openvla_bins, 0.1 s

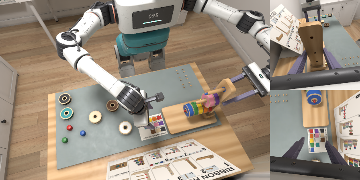R 70 122 709, 34 38 86, 5 91 -41, 79. L 367 25 672, -79 46 40, -25 -85 47, 60. Base. Camera 799, -1 -48 -88

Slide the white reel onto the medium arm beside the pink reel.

113 134 132 126 109 142 158 128 128 128 128 128 128 99 128 128 128
